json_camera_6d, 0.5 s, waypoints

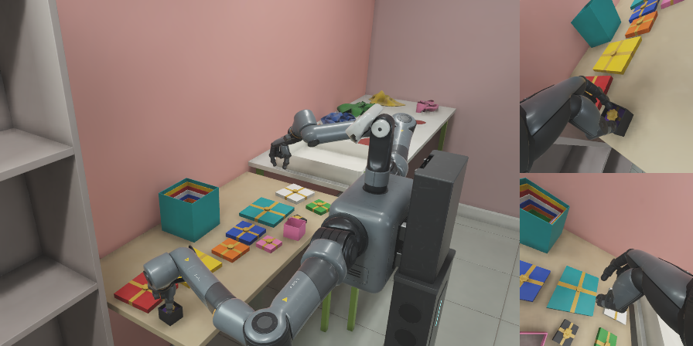R 79 -35 1772, -1 91 41, -67 -31 67, 15, tips 17 24 123, 25 68 124, 6 44 74, -13 40 66. L -264 380 1322, 0 91 42, 30 40 -87, 13, tips 17 -25 123, 25 -65 125, 6 -44 69, -13 -41 62. Base. Camera 1698, 1 -91 -42
{"right": {"position": [0.079, -0.035, 1.772], "rotation": [-0.742, 0.272, -0.613, -0.671, -0.309, 0.674], "gripper": 0.015, "thumb": [0.017, 0.024, 0.123], "index": [0.025, 0.068, 0.124], "middle": [0.006, 0.044, 0.074], "ring": [-0.013, 0.040, 0.066]}, "left": {"position": [-0.264, 0.380, 1.322], "rotation": [0.955, -0.126, 0.268, 0.296, 0.396, -0.869], "gripper": 0.013, "thumb": [0.017, -0.025, 0.123], "index": [0.025, -0.065, 0.125], "middle": [0.006, -0.044, 0.069], "ring": [-0.013, -0.041, 0.062]}, "base": [0.000, 0.000, 0.000]}

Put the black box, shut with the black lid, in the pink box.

{"right": {"position": [0.079, -0.035, 1.772], "rotation": [-0.735, 0.279, -0.617, -0.678, -0.307, 0.668], "gripper": 0.016, "thumb": [0.017, 0.024, 0.123], "index": [0.025, 0.068, 0.124], "middle": [0.006, 0.044, 0.074], "ring": [-0.013, 0.040, 0.066]}, "left": {"position": [-0.265, 0.368, 1.316], "rotation": [0.955, -0.131, 0.266, 0.296, 0.406, -0.864], "gripper": 0.010, "thumb": [0.017, -0.028, 0.123], "index": [0.025, -0.063, 0.124], "middle": [0.006, -0.044, 0.074], "ring": [-0.013, -0.041, 0.066]}, "base": [0.000, 0.000, 0.001]}
